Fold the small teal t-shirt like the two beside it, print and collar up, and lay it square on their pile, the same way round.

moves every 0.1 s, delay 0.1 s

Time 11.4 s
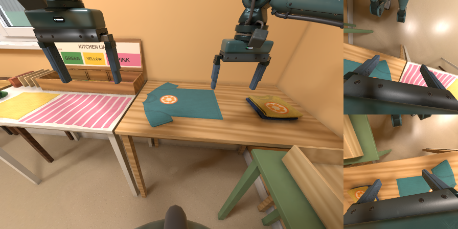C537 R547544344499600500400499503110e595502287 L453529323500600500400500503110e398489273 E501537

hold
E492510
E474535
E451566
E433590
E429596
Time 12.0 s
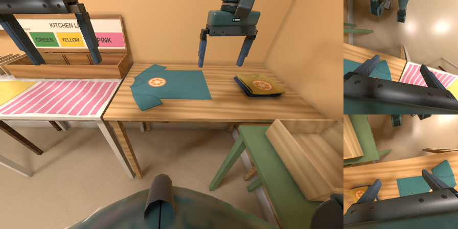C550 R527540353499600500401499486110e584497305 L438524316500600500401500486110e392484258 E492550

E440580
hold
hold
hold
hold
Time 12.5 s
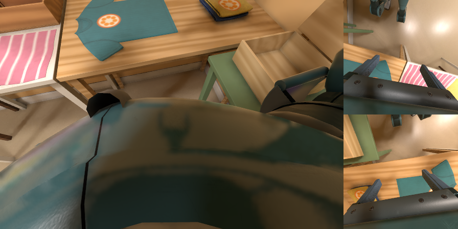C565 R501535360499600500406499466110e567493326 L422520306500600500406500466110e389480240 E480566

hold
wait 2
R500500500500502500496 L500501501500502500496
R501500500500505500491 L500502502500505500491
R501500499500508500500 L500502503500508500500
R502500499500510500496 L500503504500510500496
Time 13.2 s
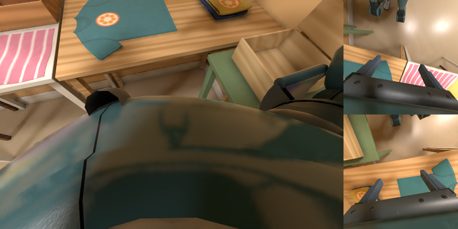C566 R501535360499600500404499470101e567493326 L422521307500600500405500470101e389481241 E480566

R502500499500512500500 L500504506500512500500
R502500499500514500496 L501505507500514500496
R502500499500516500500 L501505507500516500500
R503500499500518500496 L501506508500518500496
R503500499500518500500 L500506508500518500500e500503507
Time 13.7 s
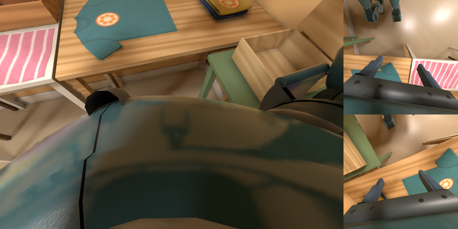C566 R502535360500600500400500496089e568492325 L422523310500600500400500496089e388483245 E480566

R503500499500518500495 L501506508500518500495e501503506
R503499498500518500500 L501506508500518500500e500504507
R503500498500518500496 L500506508500518500496
R503500499500518500500e502494496 L500506508501518500500
R503500499500518500496 L501506508500518500496
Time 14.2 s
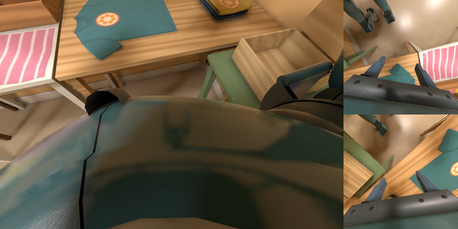C566 R504535359500600500405500530080e570490323 L422526314500600500405500530080e388486249 E480566

R502499498500517500500 L501506508500517500500
R503500499500518500495 L501506508500518500495
R503500499500518500500 L500506508500518500500
R502500498500518500496 L500506508500518500496
R502500498500518500500 L501506507500518500500e501503506
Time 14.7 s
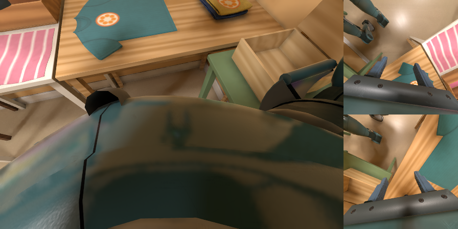C566 R505535358500600500420500560067e571488322 L423529319500600500420500560067e388489254 E480566

R503500499500518500496 L501506507501518500496e501503505
R503500499500518500500 L500506508501518500500e501504506
R503500499500517500496 L500506508500517500496
R502500499500516500500 L501505508500516500500
R503500499500516500495e500494496 L501505507500516500495
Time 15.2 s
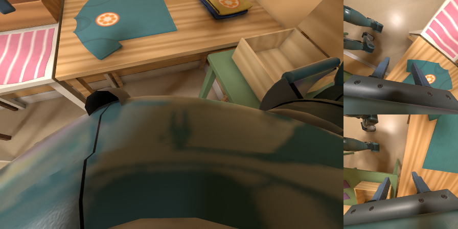C566 R507535358500600500445500583059e572487320 L423533323500600500445500583059e389491258 E480566

R502500499500513499500 L500505506500513500500
R501499498500511500496 L500504504500511500496
R501500499500508500500 L500503504500508500500
R502500500500506500500 L501501503500506500500
L500501501
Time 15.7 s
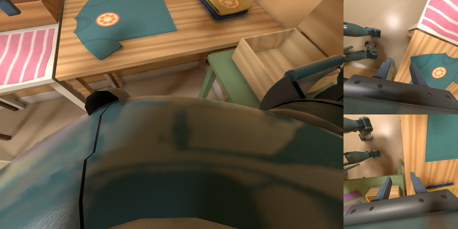C566 R508535357500600500464500593050e572485319 L423535326500600500464500593050e389493260 E480566

R500500500
hold
hold
B504500500
B515500500
B531500500
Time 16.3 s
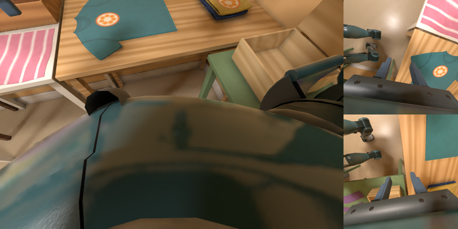C566 R508535357500600500465500594050e572485321 L423535326500600500465500594050e388493262 E480566

B544500500
B554500500
B555500501
B552500501
B543500500
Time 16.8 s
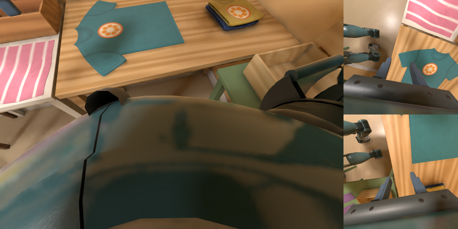C566 R508535357500600500465500594050e572485321 L423535326500600500465500594050e388493262 E480566

B531500500
L501499499 B515500500
hold
hold
hold
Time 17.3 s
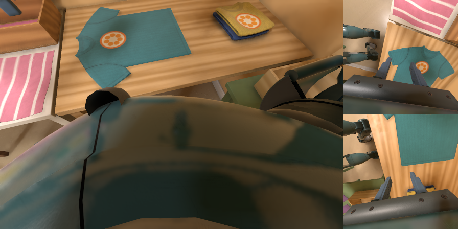C566 R508535357500600500465500594050e573485319 L423535326500600500465500594050e389493260 E480566

hold
hold
hold
E502496
E514477
E531448
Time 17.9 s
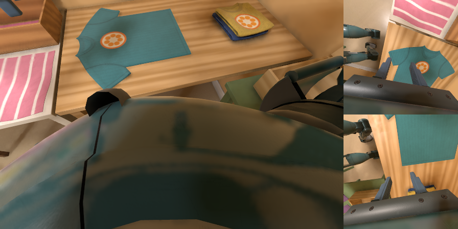C564 R510535356500600500467500594050e574486317 L425535326500600500467500594050e389494261 E481564

E546422
E550414
E542428
hold
hold
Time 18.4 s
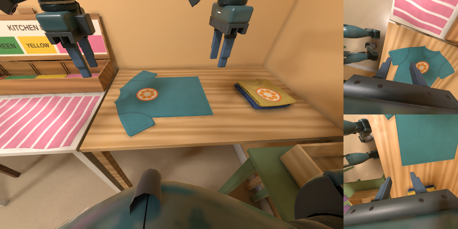C543 R536542345500600500489500599050e590492293 L447542335500600500488500599050e398500280 E494543

hold
hold
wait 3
R501503502 L500503503
R501508505 L500507507
R502513509500501500500 L501512512500501500500
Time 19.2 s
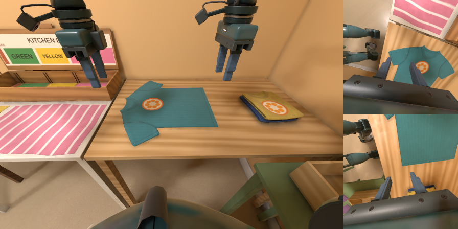C541 R538543345500600500490500599050e591493292 L448543337500600500490500599050e399501282 E494541

R503516511 L501515516500502500500
R504520512500502500500 L501519519
R504523513500502500500 L501522520500501500500
R504524513500502500500 L501524520500502500500
R504525513 L500525519e508510511
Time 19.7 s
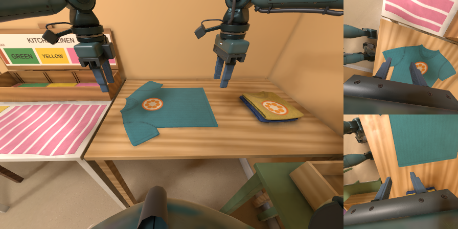C541 R540554351500600500493500600050e591498296 L449553346500600500492500600050e403507288 E494541

R504526512500502500500 L501526517501502500500e508510511
R503527511 L501526516501502500500e507512510
R502526511500502500500 L500526515500502500500e506513509
R502526510 L500526513e505513508
R501527508501502500500 L500527511500502500500e504514508
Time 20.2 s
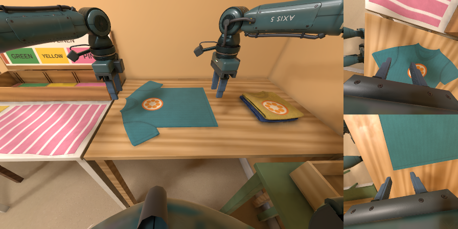C541 R542568358500600499496501600050e589504301 L449567355500600500496500600050e406513294 E494541

R500527507 L500528509e503513506
R500526506500501501500e501517508 L499527508501501500500
R500527506e501519509 L499528507
R500528506 L500529506
R499527505 L500528504
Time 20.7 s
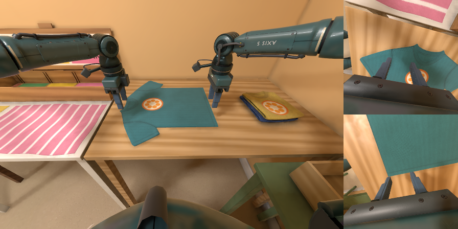C541 R542583361500600500498500600050e589512305 L449582360500600500498500600050e408521297 E494541

R499524503 L499525503
R500520502 L500522502500500500500
R500515502 L500517501
R500511501 L500512501
R500505500 L500505500
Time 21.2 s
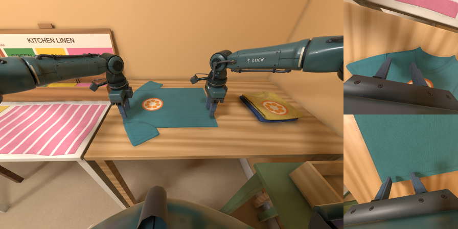C541 R542594363500600500498500600050e588517308 L449594361500600500498500600050e409527299 E494541

hold
L500500500
R500500500
R500501500 L500501500
R500503500 L500503500
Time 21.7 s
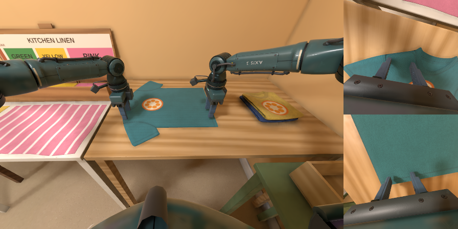C541 R542595363500600500498500600050e588517308 L449595361500600500498500600050e409527299 E494541

R500506500 L500506500
R500508500 L500508500
R500508500 L500508500
R500507500 L500507500
R500506500 L500506500
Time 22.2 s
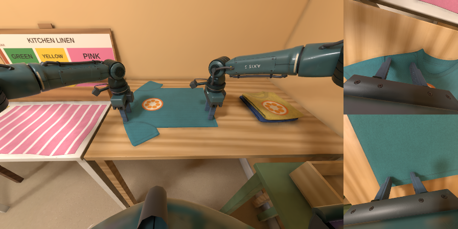C541 R542599363500600500498500600050e588519308 L449599361500600500498500600050e409529299 E494541

R500505500 L500506500
R500505501
R500504501 L499505500
R500504501 L500504500
R500505500
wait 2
R500504501500500500493 L500504500499500500493
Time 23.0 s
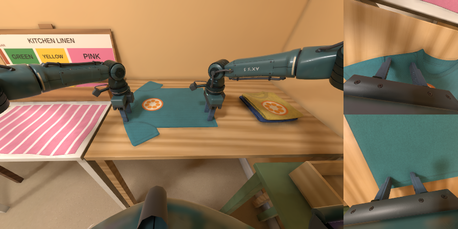C541 R542600363500600500498500600050e588520309 L449599361500600501498499600050e409529299 E494541

hold
R500504500
hold
R500503500499500500496 L499505499500500500496
hold
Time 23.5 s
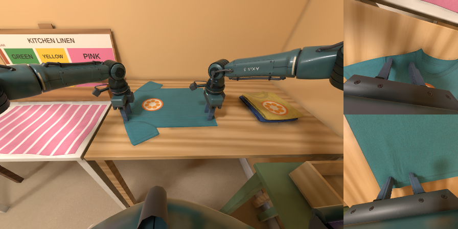C541 R542600363500600500498500600040e588520309 L449599361500600500498500600040e408529299 E494541

R500504500 L499504499
hold
R500504500500500500494 L500504500499500500494
hold
hold
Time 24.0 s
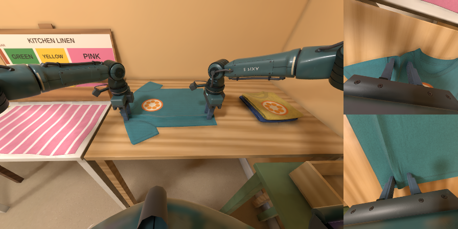C541 R542600363500600500498500600034e588520309 L449599361500600501498499600034e408529299 E494541

hold
R501503500500500499495 L500505499499500501495
hold
R501504500499500500500 L499504499
hold
R501504500500500500495 L499504500499500500495
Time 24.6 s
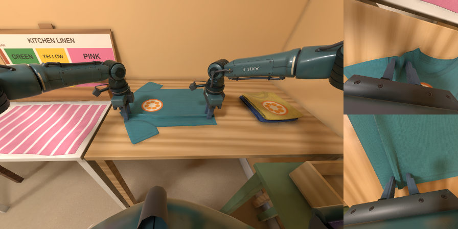C541 R542600363500600500498500600029e588520309 L449599361500600500498500600029e409529299 E494541

hold
hold
L500505499
R500504499499500500495 L500505499500500500495
hold
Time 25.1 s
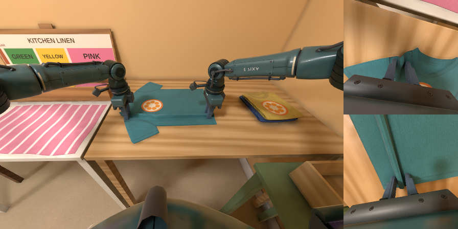C541 R542600363500600500498500600019e588520309 L449599361500600501498499600019e408529299 E494541

R501504500 L499504500
hold
R501504500500500499494 L500504499499500500495
hold
hold
hold
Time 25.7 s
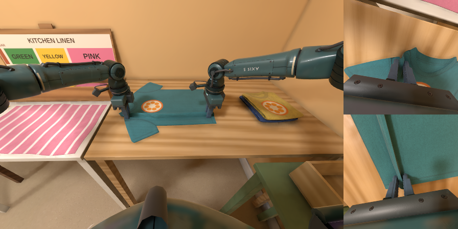C541 R542600363500600501498499600014e588520309 L449599361500600501498499600014e408529299 E494541

R500504500499500500496 L499505500499501500495
hold
hold
L500504499
R500504499500500500497 L500504499500500501497
hold
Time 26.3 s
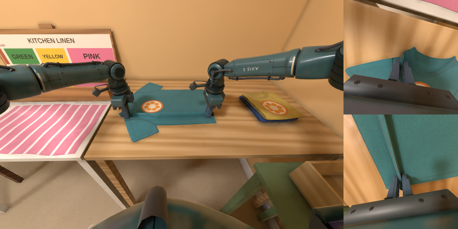C541 R542600363500600500498500600006e588520309 L449599361500600500499500600006e408529299 E494541

hold
R501504500
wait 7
L499505500
hold
hold
R501505500 L499504500
hold
hold
R501504499
hold
L500505500
hold
L499504500
hold
hold
hold
hold
R501505500
hold
R501504500
hold
hold
L500505500
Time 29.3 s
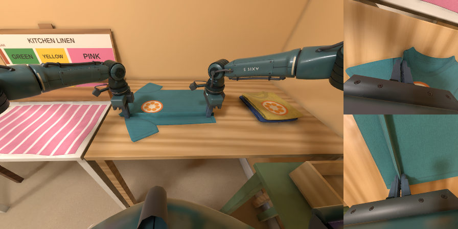C541 R542600363500600501498499600005e588520309 L449599361500600501499499600005e408529299 E494541

hold
L499504500
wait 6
L500505500
hold
hold
R501505500 L499504500
hold
R501504500
hold
hold
hold
hold
hold
L500505500
hold
hold
L499504500
hold
hold
hold
hold
hold
R501503500 L499502500
R501500500 L499500500500499500500
R501497500501500500500 L499497501
R501493501 L499493501501500500500
R501489502502500499500 L500489502502500500500
R501487503502500499500 L500487502503500500500
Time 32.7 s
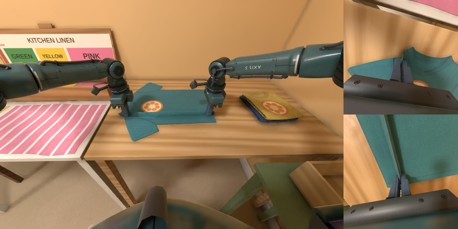C541 R542598363500600502498498600005e588519308 L449596361500600502498498600005e408529299 E494541

R501486503503500500500 L499486503503500500500
R501485504504500500500 L499485504503500500500
R500485505504500500500 L499485506504500500500
R500484506504500500500 L499484507505500500500
R500485507504500500500 L500485507504500500500
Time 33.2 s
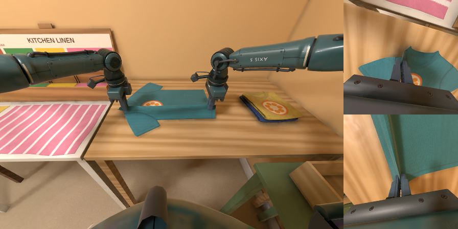C541 R542590365500600508498492600005e590516306 L448588364500600508498492600005e406525297 E494541

R500485508505500500500 L500485508504500500500
R500485509505500500500 L500485509505500501500e502490498
R500485509505500500500 L499485509505500501500
R500485510505500500500 L500485510505500500500
R499485510504500500500 L500485510504500500500
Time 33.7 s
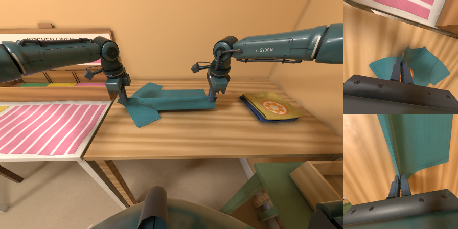C541 R542580370500598518498482598005e590512305 L448579369500598518498482598005e407520296 E494541

R499486510504500500500 L500486510504500500500
R500486510505500500500 L499486510505500500500
R500485510505500500500e497492498 L499485511505500500500
R500485510505500500500 L500485510505500500500
R500486510505500500500 L500486510505500500500
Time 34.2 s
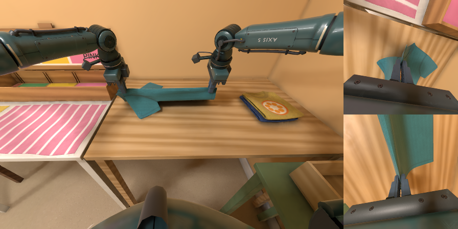C541 R542573376500597526498474596005e589508304 L448571374500597526498474597005e408518296 E494541

R500486511505500500500 L500486511505500500500
R500486511504500500500 L500486511505500501500
R500487511504500500500 L499487511505500501500
R500487511505500500500 L499487512505500500500
R499487511505500500500 L499487512504500500500e506494501
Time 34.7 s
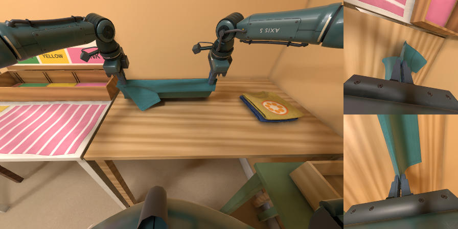C541 R542565382500594534498466594005e588507304 L448564380499594535498465594005e410516296 E494541

R499488511504500500500 L500487511504500500500
R500489510504500500500 L500489509504500500500
R500492508503500500500 L499492508503500500500
R500493507503500500500 L499493507503499500500
R500495505502500500500 L500495506
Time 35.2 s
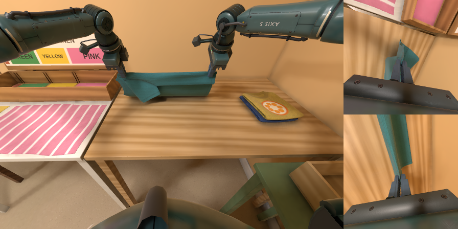C541 R542560387500592540498460592005e586506304 L448558385499592540498460592005e412514297 E494541

R500496504502500500500 L500496504502500500500
L500498502
hold
hold
hold
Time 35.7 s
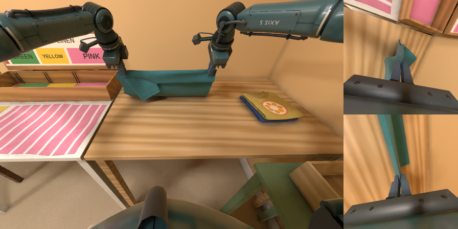C541 R542559388500591542498458591005e586506304 L448557386499591542498458591005e413514297 E494541

hold
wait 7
R500499500
hold
R500500499 L500501499
R501502497 L500502497
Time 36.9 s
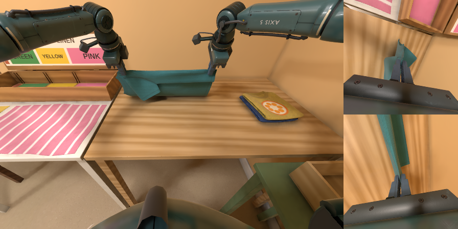C541 R542559388500591542498458591005e586506304 L448557386499591542498458591005e413514297 E494541

R501503496 L500503496
R500503496 L500503496
R500503496 L500503495
R501504494501500500500 L501504494501500501500
R501505493 L501505493
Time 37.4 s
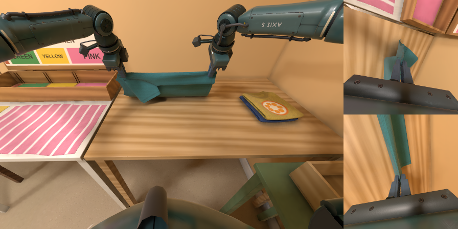C541 R542561385499591542498458591005e588506303 L448559384499591542498458591005e410514296 E494541

R500505493 L500505492
R500505492 L500506491
R500506491501501500500 L500506491501501500500
R501507490 L501506490
R500507489501500500500 L501507489501500500500e491497493
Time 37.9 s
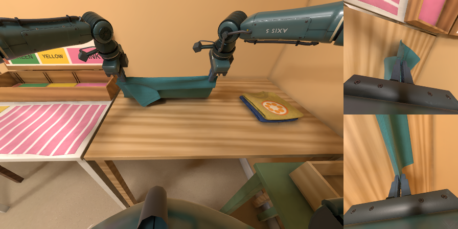C541 R542564381500590543499457590005e590505301 L448562379499590544499456590005e406514294 E494541

R501506489 L500507489501500500500e491497493
R501506488502500500500 L500507489502500500500e490499493
R500507488e507497493 L500507488e490499494
R500507488501500500500e507499495 L500507488501500500500
R501507488502500500500e510505496 L500507488501500500500
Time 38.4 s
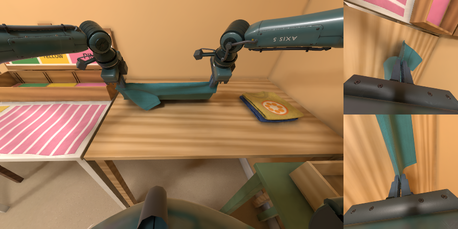C541 R542567375500589545499455589005e595505298 L449566373499589546499454589005e401513290 E494541

R501507488e511509497 L501507487501500500500
R500507489501500500500 L501506487502500500500
R500507488502500500500 L500506488
R500507488502500500500 L500507488501500500500
R501507489 L500507488502500500500
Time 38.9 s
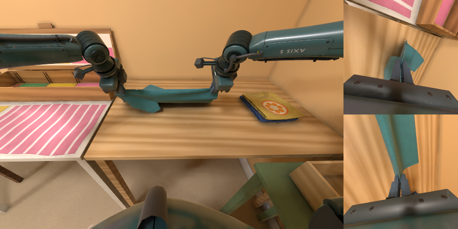C541 R542571368499587549499451587005e600507296 L449570366499588548499452588005e396514287 E494541

R500507489502500500500 L500507489
R500507488 L500508489502500500500
R501508489502500500500 L500508489
R501508489502500500500e507508498 L500508489502500500500
R500508489502500500500e509511498 L500508489502500500500
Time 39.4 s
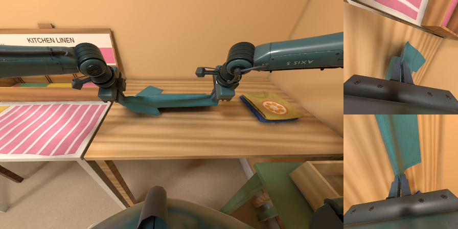C541 R542576361499586552499448586005e604509294 L449574360499586552499448586005e392515284 E494541

R500508490502500500500e508509498 L501508489502500500500
R501509490502500500500 L500508489502500500500
R501508489502500500500 L500508489502500500500
R500508489502500500500 L500508489502500500500e496500496
R500509489502500500500 L500509489502500500500
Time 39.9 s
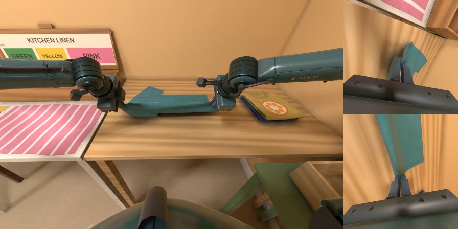C541 R542580356499583555499445583005e607513293 L449579354499583555499445583005e389516282 E494541

R501509489502500500500 L500508490502500500500
R501509490502500500500 L500508489502500500500
R500508490502500500500 L500508489
R500508489502500500500e505509499 L500508489502500500500
R500508489502500500500e506512499 L500508489
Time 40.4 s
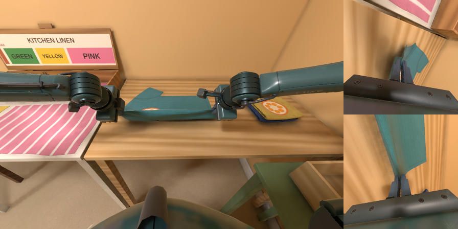C541 R542585350499581558499442581005e609516292 L449583348499581558499442581005e387518280 E494541

R501508489502500500500e505511499 L500508489502500501500
R500507489503501500500 L500508489503500500500
R500507489503501500500 L500508488503500500500
R500508489502500500500 L500508489503500500500
R501508489502500500500 L500508489
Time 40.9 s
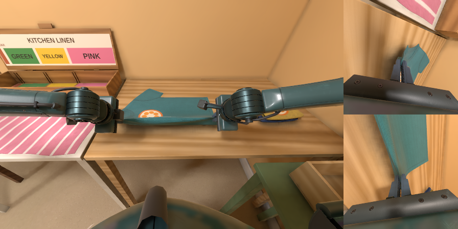C541 R542589344499579562499438579005e611521291 L449588342499578562499438578005e384521278 E494541

R501508489503500500500 L500508488502500500500
R500507489 L500506488
R500506488 L500506489501500500500
R500505489 L501506489e499500499
R500505489 L501505489
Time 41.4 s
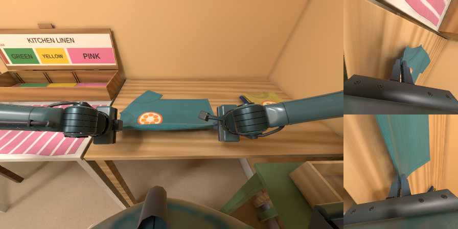C541 R542592337499577564499436577005e612523291 L449591336499577564499436577005e383523277 E494541

R501505490e503508499 L500504490
R501504491e503511499 L500504491
R500504492e504509499 L500504492
R500503493e500505500 L500503492
R500502493e500502500 L500502493
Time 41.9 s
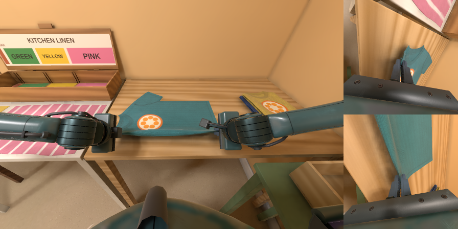C541 R543595333499577564499436577005e614527291 L449593331499577564499436577005e382524277 E494541

R500502494 L500502495
R500502496 L500502496
R500502497 L499502496
R500501497 L499501497
hold
